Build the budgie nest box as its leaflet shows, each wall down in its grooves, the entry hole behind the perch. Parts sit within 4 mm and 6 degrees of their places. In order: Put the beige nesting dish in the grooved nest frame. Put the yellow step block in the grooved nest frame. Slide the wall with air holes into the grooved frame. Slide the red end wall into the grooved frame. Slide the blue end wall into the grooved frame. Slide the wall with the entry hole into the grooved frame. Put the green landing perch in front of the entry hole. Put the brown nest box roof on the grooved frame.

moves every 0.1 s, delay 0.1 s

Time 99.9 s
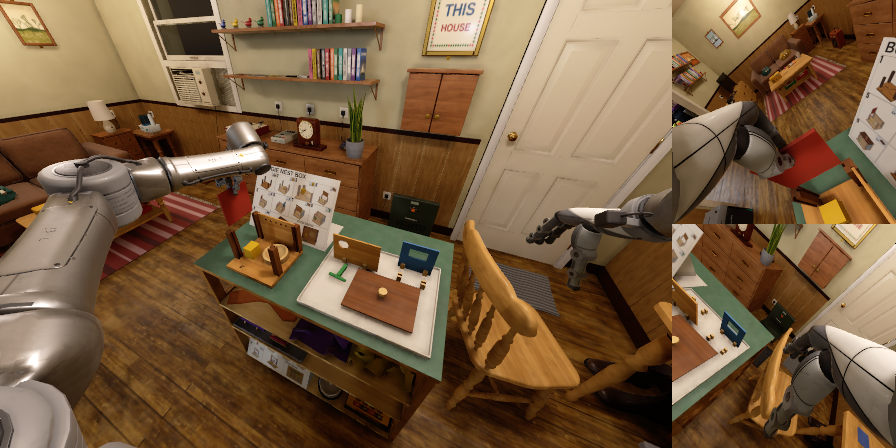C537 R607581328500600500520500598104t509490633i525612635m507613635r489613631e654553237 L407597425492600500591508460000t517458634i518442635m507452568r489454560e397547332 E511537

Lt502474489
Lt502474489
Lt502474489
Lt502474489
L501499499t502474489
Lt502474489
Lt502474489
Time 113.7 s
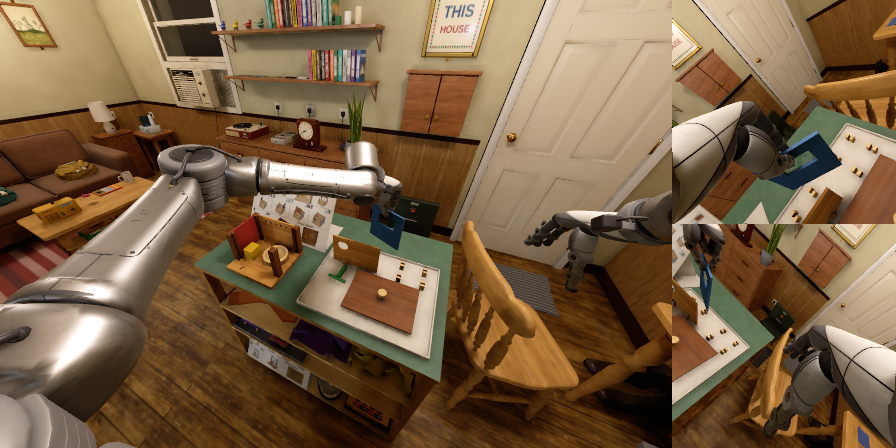C537 R607583329500600500520500598104t509490633i525612635m507613635r489613631e653554237 L537597396507600506424509435000t517459634i518443635m507451568r489454560e434545344 E511537

L446467504499520500500t502475489
L443473504499521500500t502475489
L440481503499522500500t502475489
L439488503498523501500t502475489
L438495504499523501500t502475489e478510493
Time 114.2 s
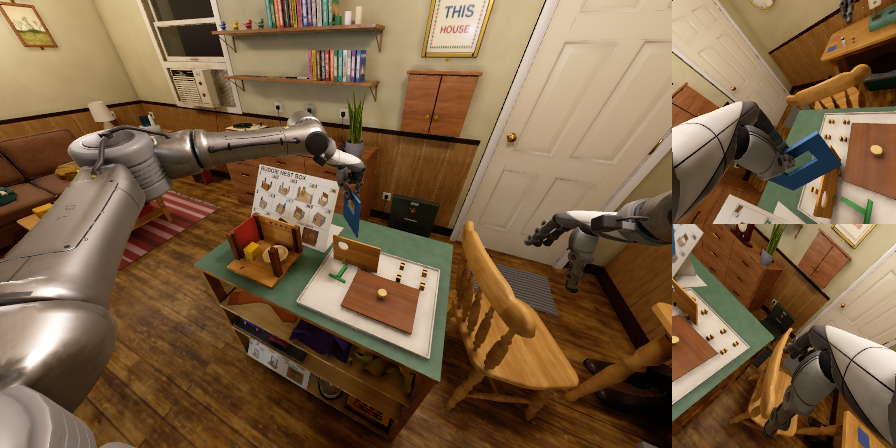C537 R607583329500600500520500598104t509490633i525612635m507613635r489613631e653554237 L508584399508600504405509469000t517459634i518443635m507451568r489454560e411536338 E511537

L438501504499523500500t502475489e483513495
L439508504499523500500t502475489e489514497
L439512504499523501500t502475489e495514499
L439514504499523501500t502475489e500514501
L441515504499523501500t502475489e506514503
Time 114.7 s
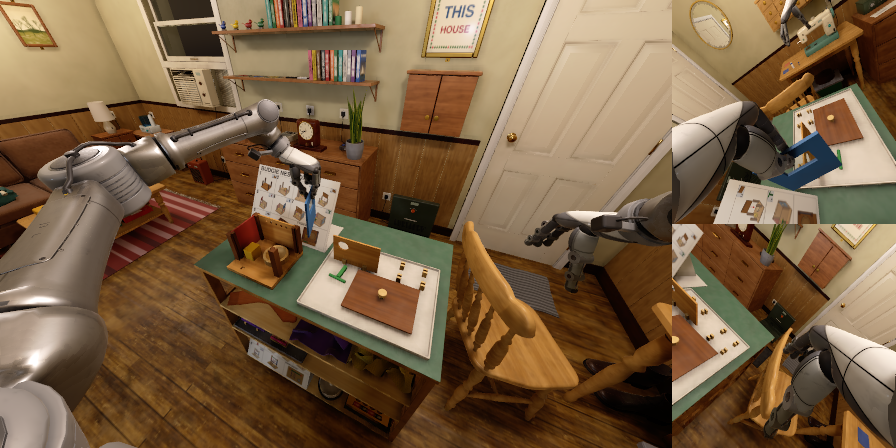C537 R607583329500600500520500598104t509490633i525612635m507613635r489613631e654554237 L475587401508600501401508511000t517459634i518443635m507451568r489454560e400543334 E511537

L446515503499521501500t502475489e511511506
L453516502499518501500t502475489e514507507
L470516500499512501500t502475489e513506506
L487515499t502475489e510507505
L496509499t502475489e508505504
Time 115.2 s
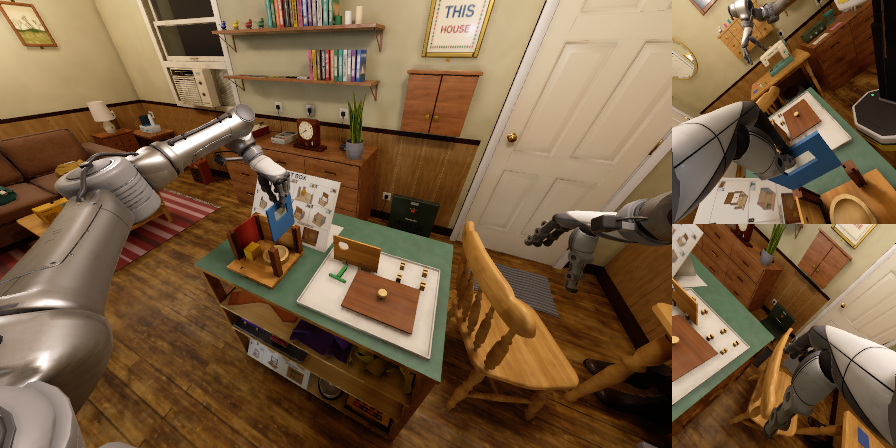C537 R607583329500600500520500598104t509490633i525612635m507613635r489613631e654554237 L453596403508600497409509540000t517459634i518443635m507451568r489454560e401548335 E511537

Lt502475489e507503504
Lt502475489
Lt502475489
Lt502475489
Lt502475489
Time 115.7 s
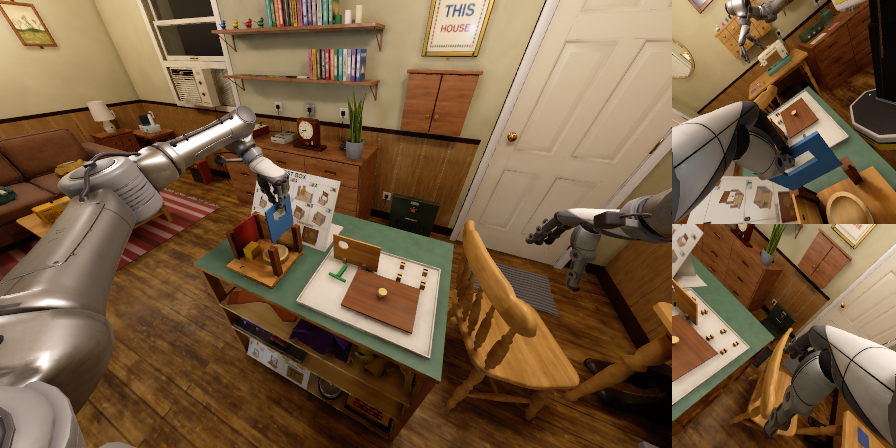C537 R607581329500600500520500598104t509490633i525612635m507613635r489613631e654553237 L452596403507600497409508540000t517459634i518443635m507451568r489454560e402548335 E511537

L500500498t502475489
L501500497t502475489
Lt502475489
Lt502475489
Lt502475489
Lt502475489
L501501499t502475489
L503504499t502475489
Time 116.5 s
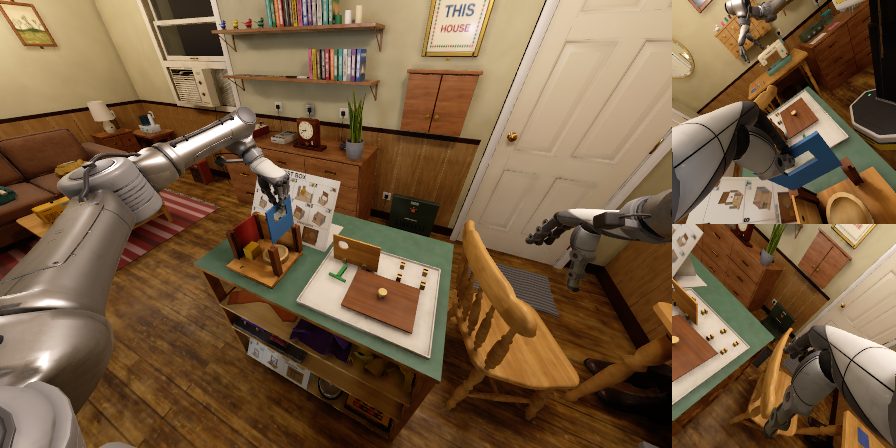C537 R607582329500600500520500598104t509490633i525612635m507613635r489613631e654554237 L453597403507600497409508540000t517459634i518443635m507451568r489454560e402548335 E511537

L503504499499500499500t502475489
Lt502475489
L500500498500500500500t502475489
L500499498t502475489
Lt502475489
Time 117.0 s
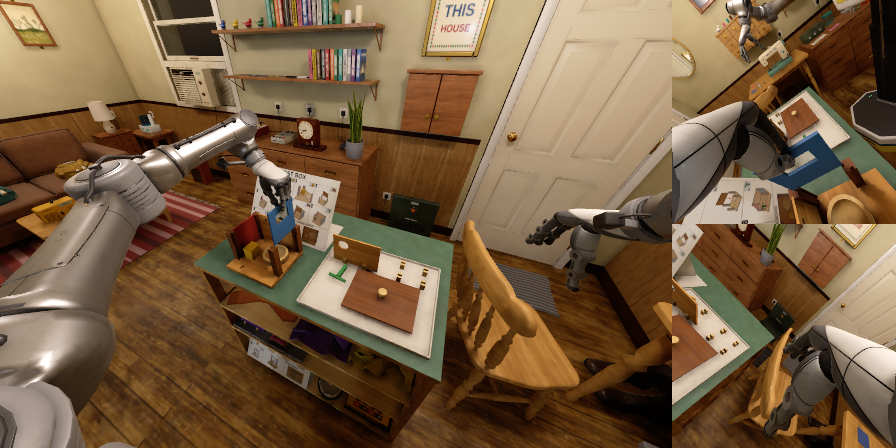C537 R607582329500600500520500598104t509490633i525612635m507613635r489613631e654553237 L454598403508600496409509540000t517459634i518443635m507451568r489454560e403549335 E511537

L500501498t502475489
L500505498t502475489
L500507498t502475489
L499508498t502475489
L499506498501500500500t502475489
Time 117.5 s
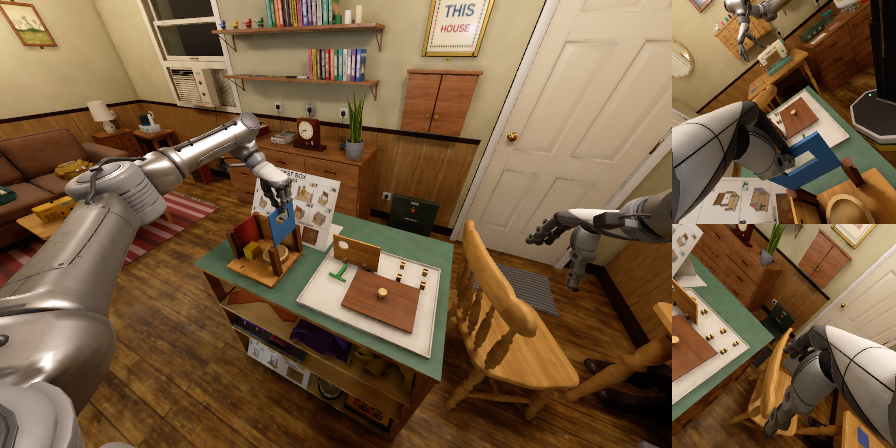C537 R607582329500600500520500598104t509490633i525612635m507613635r489613631e654553237 L454600403508600496409509540000t517459634i518443635m507451568r489454560e403550335 E511537

Lt502475489
Lt502475489
L500499498t502475489
Lt502475489
L499505499t502475489
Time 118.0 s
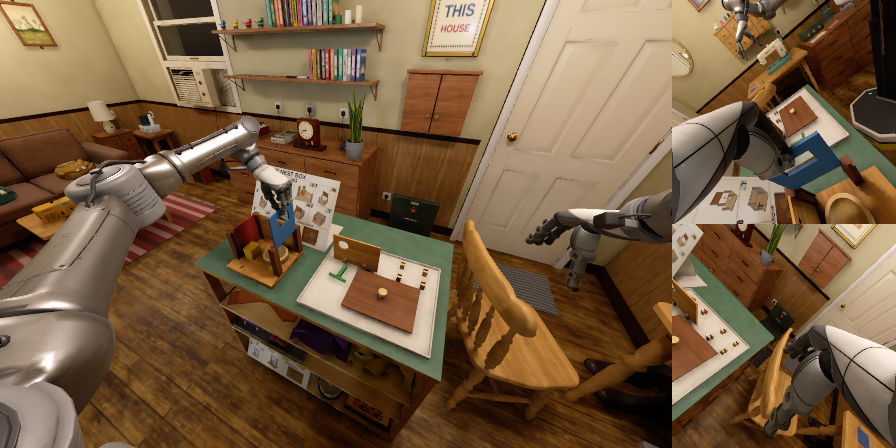C537 R607581329500600500520500598104t509490633i525612635m507613635r489613631e654553237 L454602402508600497409508540000t517459634i518443635m507451568r489454560e402551335 E511537

L499514499t502475489
L499523499t502475489
L500530499t502475489
L499534498t502475489e507516502
L499535498500499500500t502475489e509516504
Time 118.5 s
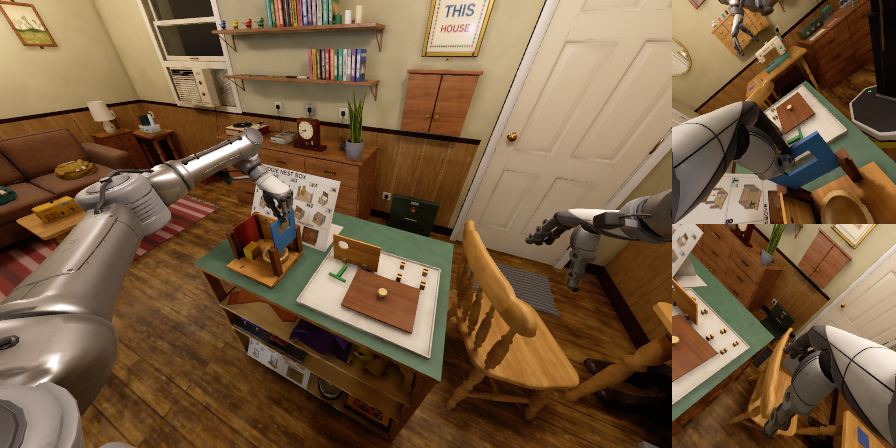C537 R607582329500600500520500598104t509490633i525612635m507613635r489613631e654554237 L454612403508600497409509540000t517459634i518443635m507451568r489454560e403556335 E511537

L499533499t502475489
L500532499t502475489
L500526498t502475489
L500519498t502475489
L499510499t502475489
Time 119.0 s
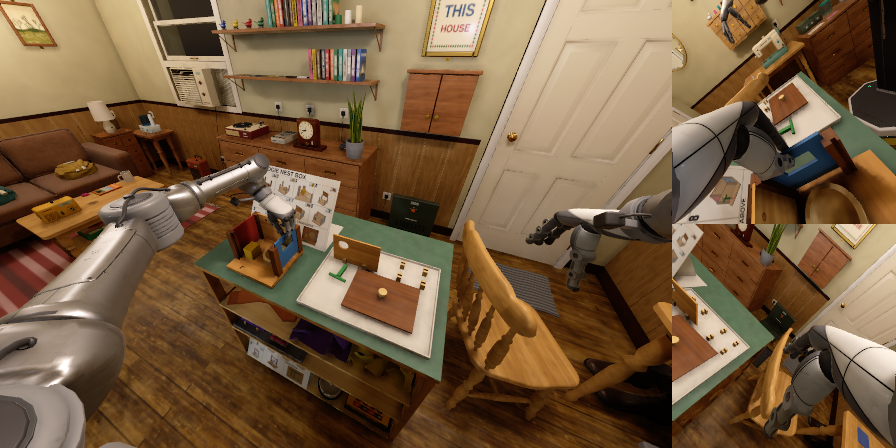C537 R607581329500600500520500598104t509490633i525612635m507613635r489613631e654553237 L454630403508600496408509539000t517459634i518443635m507451568r489454560e406565336 E511537

Lt502475489
L500500498t502475489
Lt502475489
Lt502475489
Lt501487495i503513495
Lt500501500i500501500
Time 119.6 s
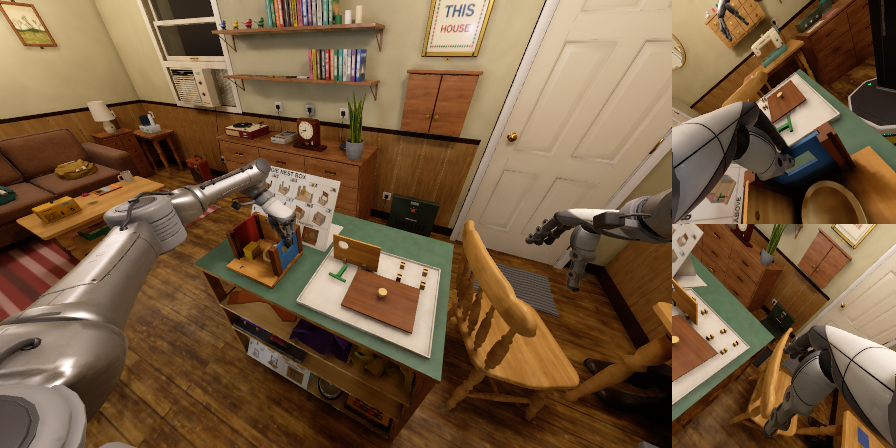C537 R607581329500600500520500598104t509490633i525612635m507613635r489613631e654554237 L454632403508600497408509539000t517459634i518443635m507451568r489454560e406566336 E511537

Li500499500
hold
L499498499t500500499i499499500
L499496499t500501500
L500492498t499504500i499495500m500500501r500500501
L500487498t499509500i499490499m500500502r500502505
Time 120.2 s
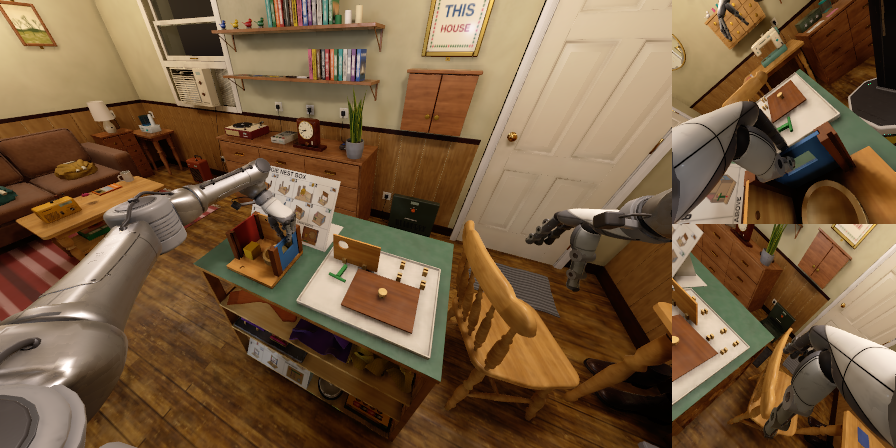C537 R607581329500600500520500598104t509490633i525612635m507613635r489613631e654553237 L454632403508600497408509539000t517461634i517440636m507452568r489454560e406566336 E511537

L499484498t499507500m500501508r500501506
L499484498m500501505r500501506
L499489499m500501508r500501506
L499495499m500500506
Lr500501503
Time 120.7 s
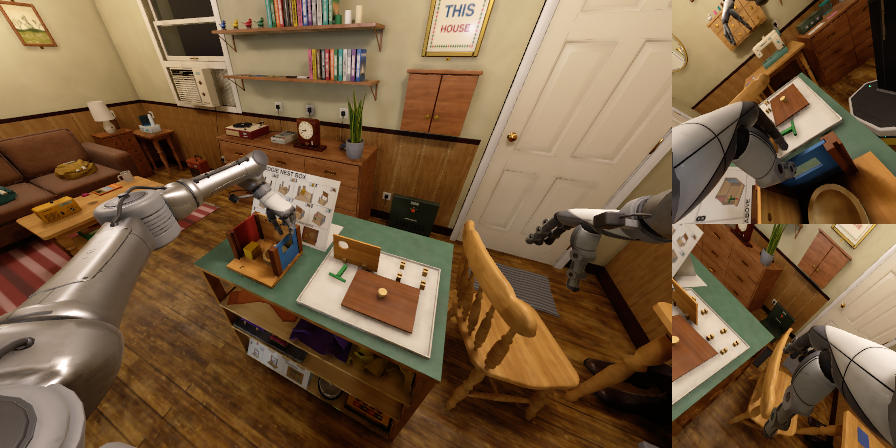C537 R607581329500600500520500598104t509490633i525612635m507613635r489613631e654553237 L454625403508600497408508539011t515469634i516430635m507453575r489456568e404563336 E511537

Lr500500502
Lr500500501
L503496498500498500500e503496502
L510492498500493500500
L519486498500486500500
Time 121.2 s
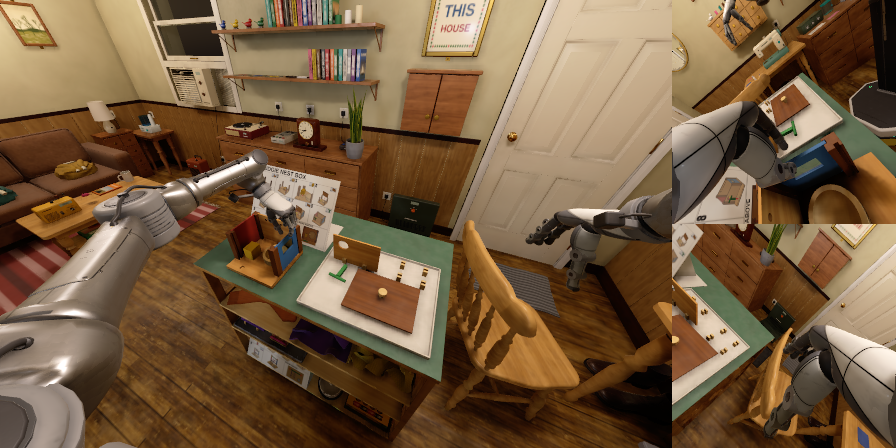C537 R607581329500600500520500598104t509490633i525612635m507613635r489613631e654553237 L454625403508600497408508538012t515469634i516430635m507453579r489456571e404562335 E511537

L528480497500479499500
L535476497500474499500
L539474497500471499500e485480493
L541476497501470499500e490476496
L541481497501470499500e498477500
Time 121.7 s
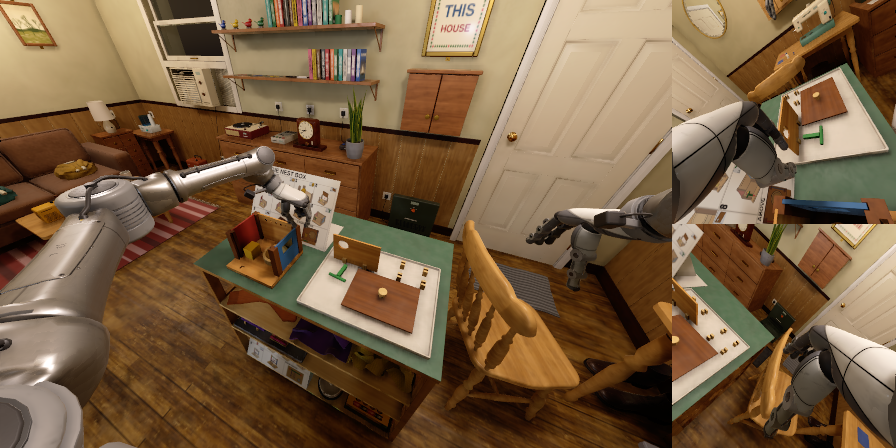C537 R607581329500600500520500598104t509490633i525612635m507613635r489613631e654553237 L470614402508600499400508499012t515469634i516430635m507453579r489456571e396554332 E511537

L541488497501471499500
L541495496501471499500
L541501496501471499500
L542508495501471499500
L542514496502471499500
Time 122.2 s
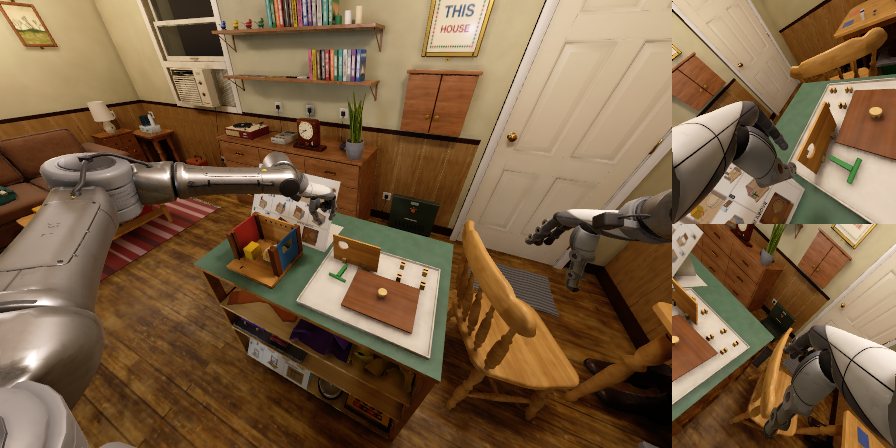C537 R607582329500600500520500598104t509490633i525612635m507613635r489613631e653554237 L492610402506600503415507447012t515469634i516430635m507453579r489456571e399545334 E511537

L542518497502470499500
L540521498502471499500
L535523498502475499500
L526523498502482499500
L513522499501490500500
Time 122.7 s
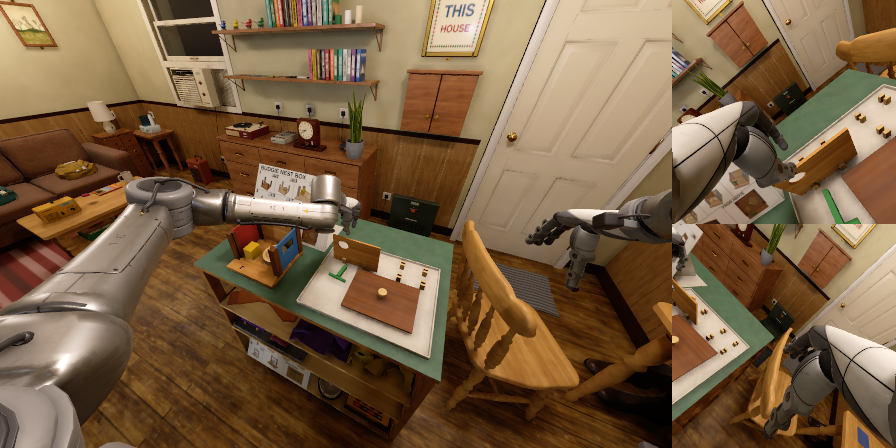C537 R607582329500600500520500598104t509490633i525612635m507613635r489613631e653554237 L513620401504600507453508412012t515469634i516430635m507453579r489456571e417560340 E511537

L503516500
hold
L498501499
hold
hold
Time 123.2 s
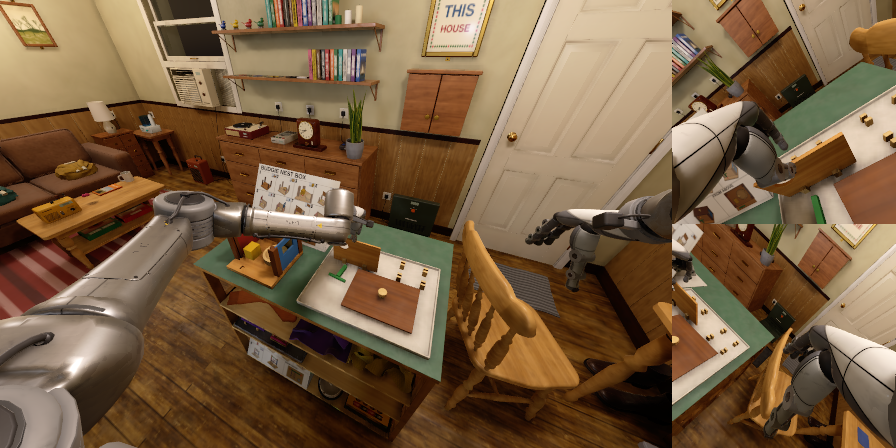C537 R607582329500600500520500598104t509490633i525612635m507613635r489613631e653554237 L517627401504600508461509408012t515469634i516430635m507453579r489456571e422566341 E511537

L501505499
L501512500
L501516500
L500516500e505510499
L499515500e504508499
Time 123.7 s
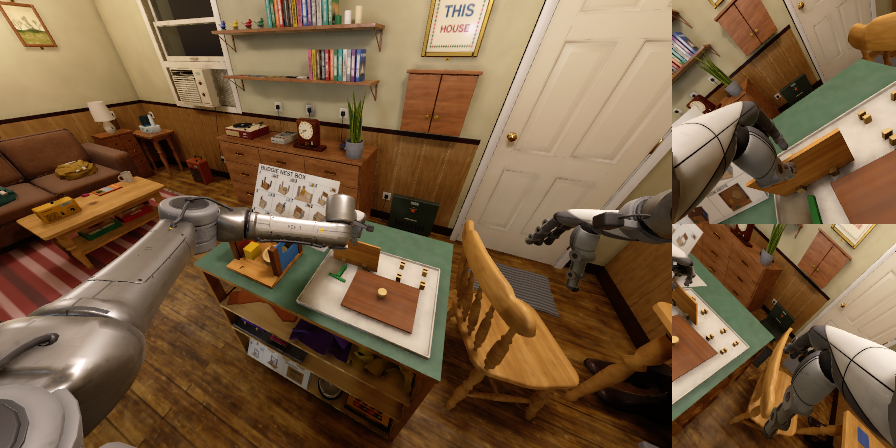C537 R607582329500600500520500598104t509490633i525612635m507613635r489613631e653554237 L518632401503600508461508408012t515469634i516430635m507453579r489456571e423570341 E511537

L499513500e504509499
L500507500e503505499
hold
hold
hold
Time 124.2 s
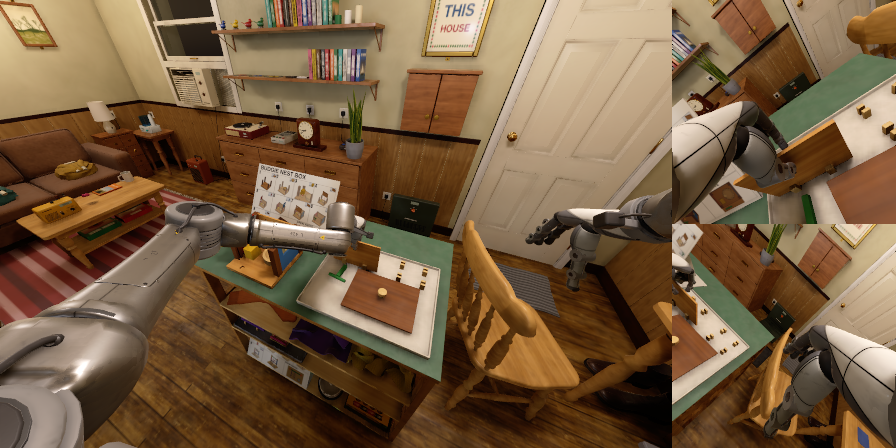C537 R607582329500600500520500598104t509490633i525612635m507613635r489613631e653553237 L518637402504600508461509408012t515469634i516430635m507453579r489456571e424572340 E511537

L498499499
hold
hold
L498499500
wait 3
Lt500498500i500502500
Lt500496501i500503501
hold
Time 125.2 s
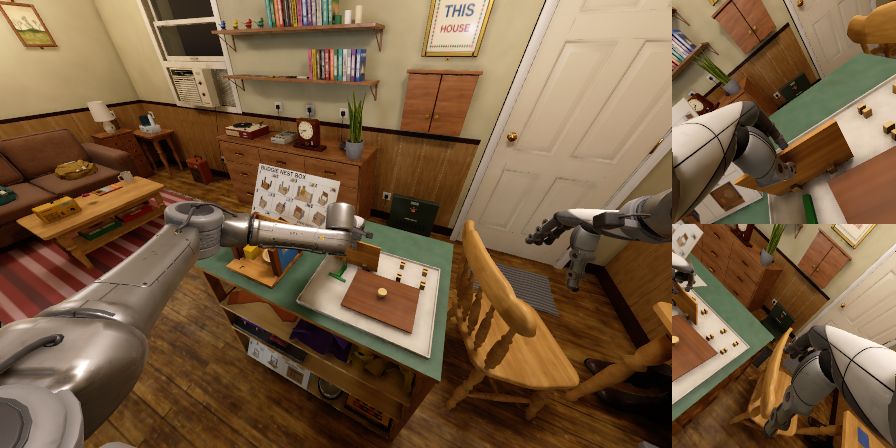C537 R607582329500600500520500598104t509490633i525612635m507613635r489613631e653554237 L518637402504600508461509408011t515468634i516431635m507453579r489456571e424572340 E511537

Lt500496500i500504500
Lt501495500i501507500
Lt501494500
Li501506500
Lt501495500i501507500
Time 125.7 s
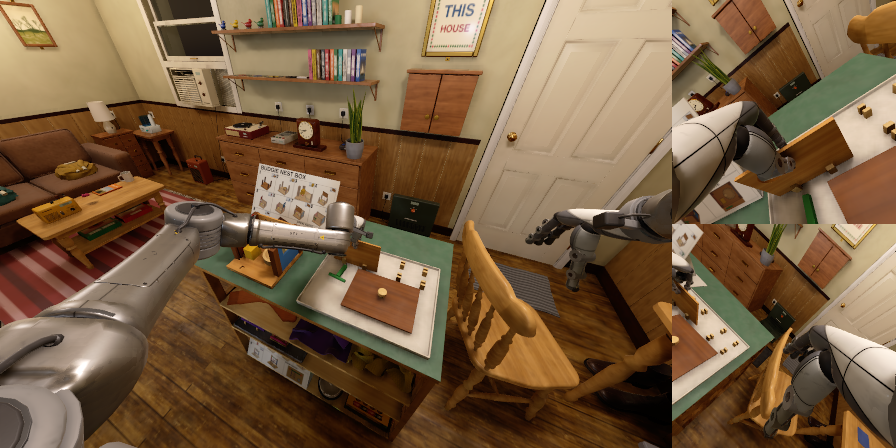C537 R607582329500600500520500598104t509490633i525612635m507613635r489613631e653554237 L518637402504600508461509408000t517461635i517438636m507453580r489456571e424572340 E511537

Lt501495500i501506500
Lt501495498i501506498
Lt501485494i502515493m500500498r500500498
Lt503475489i504523488m500500496r500500497
L499496499t504471487i505524487r500500497
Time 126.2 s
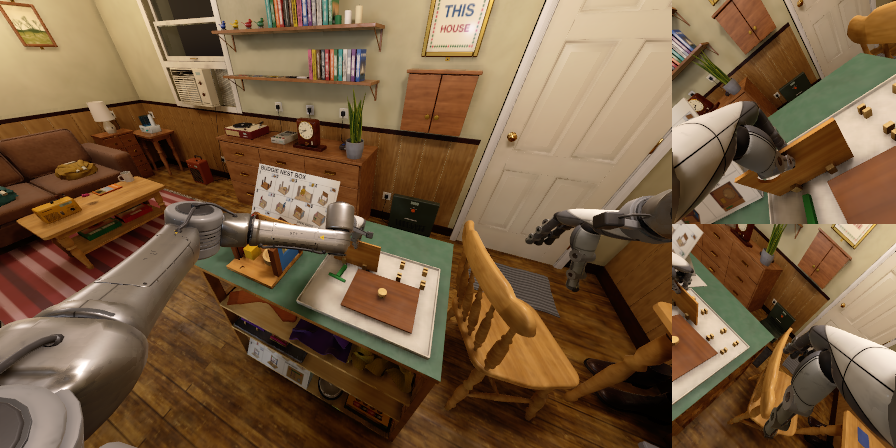C537 R607582329500600500520500598104t509490633i525612635m507613635r489613631e653554237 L518637402503600508461509408000t517460635i518443636m507453579r489456570e424572340 E511537

L499489499t503472488i505526487m500500497r500500497
L498483498t503473488m500500497r500500497
L498478498t503473489m500500497r500500497
L499477499t503473488m500500497r500500497
L499480499t503474489m500500497r500499497
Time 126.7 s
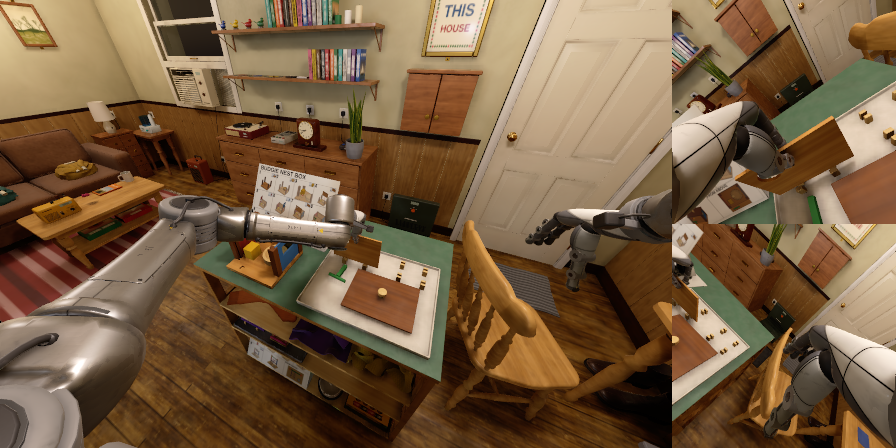C537 R607582329500600500520500598104t509490633i525612635m507613635r489613631e653554237 L518630402504600508461509408000t517458634i518442636m507452573r489456565e423569341 E511537

L498487499t503474489m500500497r500499497
Lt503474489m500500497r500499497
Lt503474489m500499497r500499498
Lt503474489
Lt503474489r499498499
Lt503474489
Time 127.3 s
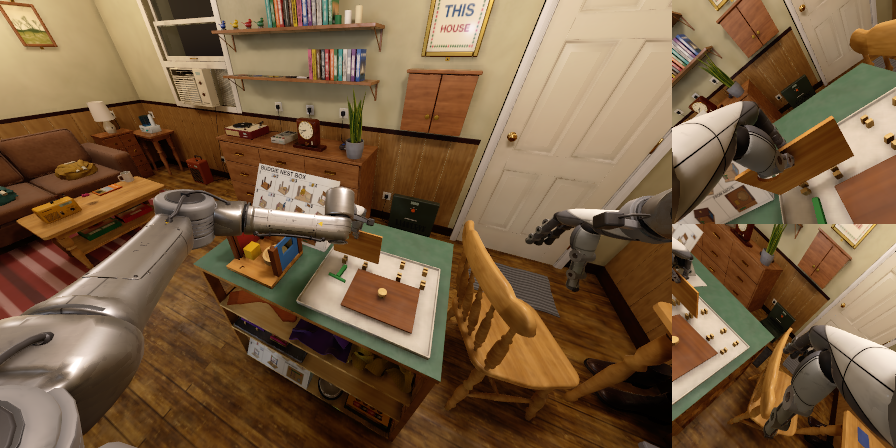C537 R607582329500600500520500598104t509490633i525612635m507613635r489613631e653554237 L517626402503600508461509408000t517457634i518442636m507451568r489454561e422566341 E511537

Lt503474489
L500499499t503474489
Lt503474489
Lt503474489
Lt503474489
Lt503474489
L497497498t503474489
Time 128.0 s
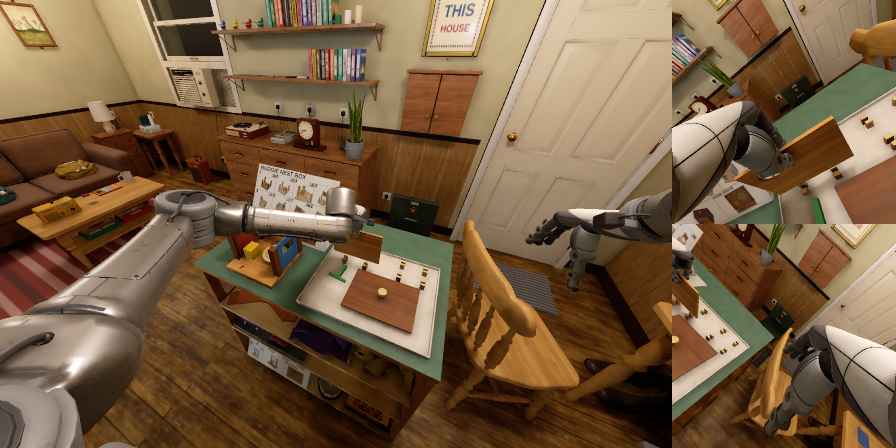C537 R607582329500600500520500598104t509490633i525612635m507613635r489613631e653554237 L518626402503600508461509408000t517457634i518442636m507451568r488453560e423566341 E511537

L491492498t503474489
L483484498t503474489
L470473498t503474489e475479496
L460465497t503474489e467472493
L454461497500500500500t503474489e463472489
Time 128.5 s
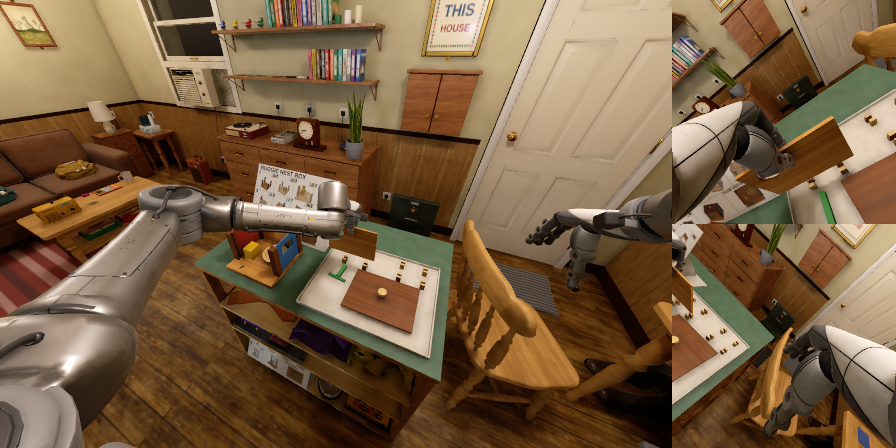C537 R607582328500600500520500598104t509490633i525612635m507613635r489613631e653553237 L511620401504600508461509408000t517457634i518442636m507451568r488453560e415561340 E511537

L453459497t503474489e462471486
L453459497t503474489e463470483
L453460497t503474489e464471480
L450463497t503474489e465472477
L446469497t503474489e465476474
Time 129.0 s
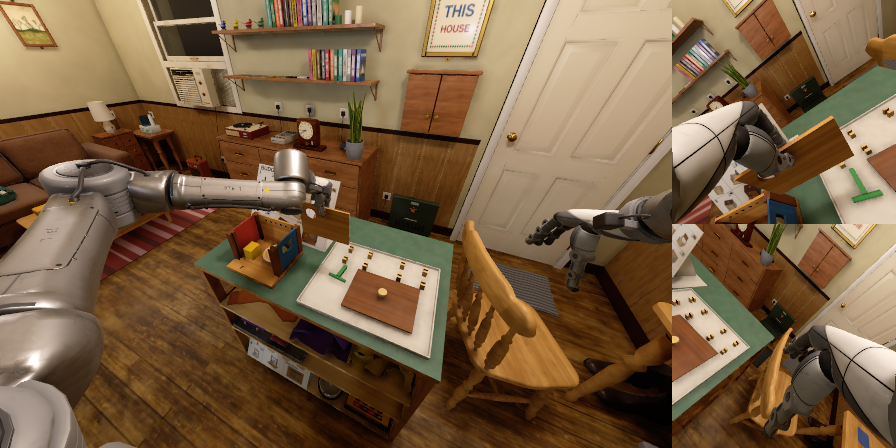C537 R607582329500600500520500598104t509490633i525612635m507613635r489613631e654554237 L487599400504600509461510408000t517457634i518442636m507451568r488453560e394545331 E511537

L443476497499501501500t503474489e466482472
L441484496t503474489e466486469
L439494496t503474489e468490468
L439501497t503474489e471492468
L440507497t503474489e475493469
